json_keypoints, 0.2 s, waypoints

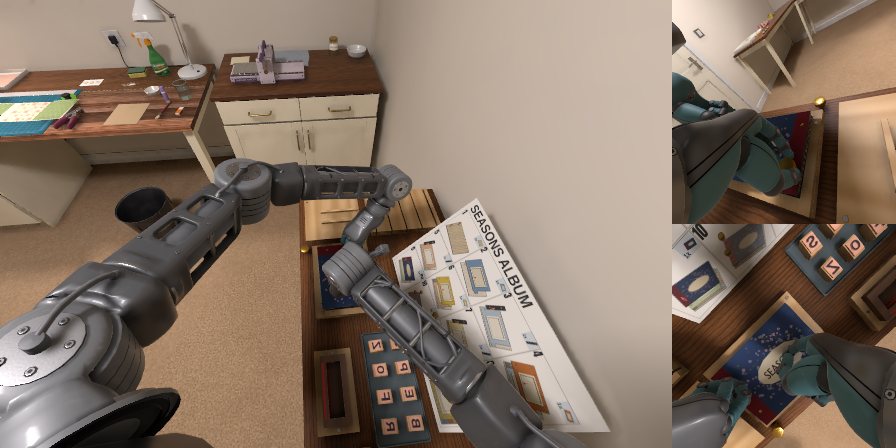R 421 274 71, 37 75 -55, -25 -49 -83, 0, tips 33 78 94, 29 110 121, 5 40 64, -10 37 58. L 515 308 29, 0 0 -100, 100 0 0, 14, tips 23 -34 123, 25 -64 125, 5 -61 124, -10 -42 57. Base. Head 48 55. Camera 209 53 686, 39 43 -82, 74 -67 0
{"right": {"points": [376.4, 184.1, 137.5, 423.4, 278.8, 79.8, 418.5, 269.0, 63.1], "thumb": [32.8, 78.2, 94.1], "index": [29.1, 109.8, 121.0], "middle": [5.4, 40.4, 64.3], "ring": [-10.3, 37.5, 58.5]}, "left": {"points": [515.2, 308.1, 149.5, 531.5, 307.6, 29.4, 497.9, 307.6, 29.5], "thumb": [22.8, -34.1, 123.3], "index": [24.8, -63.9, 125.5], "middle": [5.0, -61.5, 124.3], "ring": [-10.3, -42.1, 56.7]}, "base": [0.0, 0.0, 0.000], "head": [0.832, 0.953]}

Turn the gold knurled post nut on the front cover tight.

{"right": {"points": [376.7, 183.7, 133.5, 423.8, 278.8, 76.6, 419.0, 269.0, 59.8], "thumb": [32.8, 78.1, 94.0], "index": [29.9, 118.0, 117.4], "middle": [5.3, 40.8, 64.0], "ring": [-9.9, 37.5, 59.0]}, "left": {"points": [514.7, 309.8, 149.5, 533.6, 309.5, 29.5, 495.4, 309.4, 29.5], "thumb": [22.8, -31.1, 123.3], "index": [24.7, -67.9, 125.5], "middle": [5.0, -64.5, 124.3], "ring": [-10.3, -41.8, 57.6]}, "base": [0.1, 0.0, 0.000]}
